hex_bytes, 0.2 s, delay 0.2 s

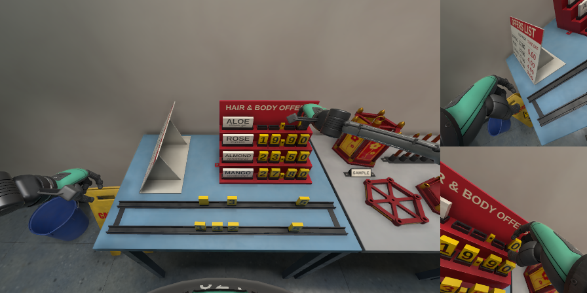R 308 438 539, 4 93 37, 15 -37 92, 5, tips 14 39 124, 21 82 126, 5 36 72, -10 40 66, -22 39 59. L -378 482 263, 0 100 0, 0 0 -100, 5, tips 15 -39 124, 21 -82 125, 6 -37 72, -10 -40 66, -22 -39 60. Base. Head 0 46. Camera 668, 0 72 69, 100 0 0

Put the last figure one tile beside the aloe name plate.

99161C7D77DB8147F0F21800800800800800800800800800800800800800800800800800800800800800F2E800800800800800800800800800800800800800800800800800800800800
